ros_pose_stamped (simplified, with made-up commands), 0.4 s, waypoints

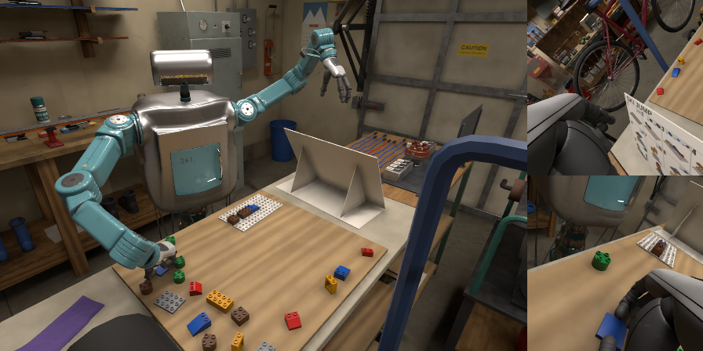R 478 -253 13, -23 -9 -97, -45 89 2, 15, tips 17 24 107, 17 66 108, 6 43 73. L 346 478 408, 1 0 -100, -100 0 -1, 96, tips 15 12 123, 21 -106 124, 4 -106 125. Base. Camera 1198 -352 657, -76 47 -45, 52 85 1
right_pose: {position: {x: 0.4775, y: -0.2529, z: 0.0135}, orientation: {x: 0.232, y: -0.965, z: 0.019, w: 0.123}}
right_gripper: {position: 0.0152}
right_thumb: {thumb_x: 0.0170, thumb_y: 0.0242, thumb_z: 0.1068}
right_index: {index_x: 0.0173, index_y: 0.0662, index_z: 0.1077}
right_middle: {middle_x: 0.0063, middle_y: 0.0426, middle_z: 0.0725}
left_pose: {position: {x: 0.3462, y: 0.4780, z: 0.4075}, orientation: {x: -0.707, y: 0.707, z: -0.002, w: 0.002}}
left_gripper: {position: 0.0960}
left_thumb: {thumb_x: 0.0151, thumb_y: 0.0120, thumb_z: 0.1231}
left_index: {index_x: 0.0212, index_y: -0.1056, index_z: 0.1242}
left_middle: {middle_x: 0.0041, middle_y: -0.1062, middle_z: 0.1253}
base: {forward: 0.0000, left: 0.0000, turn_left: 0.000}

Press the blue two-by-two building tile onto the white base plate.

right_pose: {position: {x: 0.4764, y: -0.2529, z: 0.0078}, orientation: {x: 0.232, y: -0.964, z: 0.028, w: 0.127}}
right_gripper: {position: 0.0082}
right_thumb: {thumb_x: 0.0170, thumb_y: 0.0296, thumb_z: 0.1047}
right_index: {index_x: 0.0184, index_y: 0.0601, index_z: 0.1054}
right_middle: {middle_x: 0.0063, middle_y: 0.0440, middle_z: 0.0699}
left_pose: {position: {x: 0.3471, y: 0.4781, z: 0.4071}, orientation: {x: -0.707, y: 0.707, z: -0.003, w: 0.002}}
base: {forward: 0.0000, left: 0.0001, turn_left: 0.000}
